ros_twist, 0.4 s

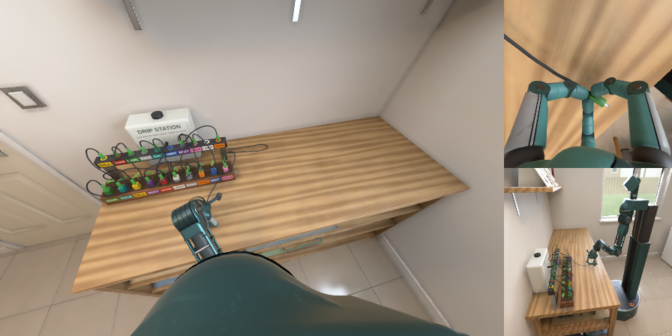R 408 106 29, 0 0 -100, -100 6 0, 7, tips 0 -9 133, 12 7 137, -12 7 137. Base. Camera 104 -19 709, 62 -15 -77, -24 -97 0

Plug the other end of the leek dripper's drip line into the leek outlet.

twist: {linear: {x: 0.000, y: 0.000, z: 0.016}, angular: {x: 0.00, y: 0.00, z: 0.00}}
gripper: {position: 0.000}
thumb: {thumb_x: 0.000, thumb_y: 0.003, thumb_z: -0.001}
index: {index_x: -0.003, index_y: 0.000, index_z: 0.000}
middle: {middle_x: 0.000, middle_y: 0.000, middle_z: 0.000}
cmd_vel: {linear: {x: 0.000, y: 0.000}, angular: {z: 0.000}}
